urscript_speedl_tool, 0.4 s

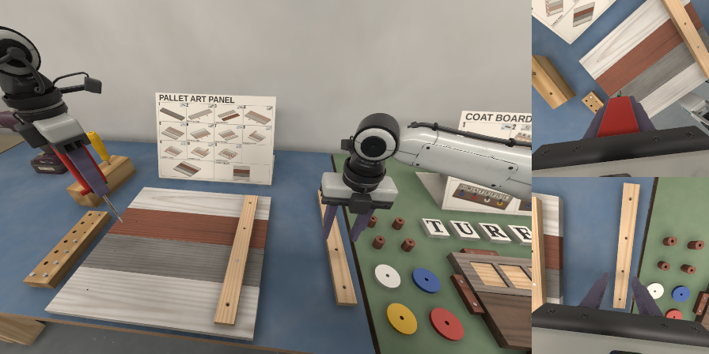R 176 427 299, 0 100 0, 99 0 -11, 54. L -376 316 347, 0 100 0, 81 0 -59, 42. Base. Head 0 40. Camera 515, 0 64 77, 100 0 0

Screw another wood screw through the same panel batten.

speedl(in_tool([0.000, 0.000, 0.000, 0.00, 0.00, 0.00]), a=5) # right
rq_move(147) # right
speedl(in_tool([0.144, 0.181, 0.001, 0.00, 0.00, 0.00]), a=5) # left
rq_move(191) # left
set_base([0.000, 0.000, 0.000])
set_head([0.00, 0.00])
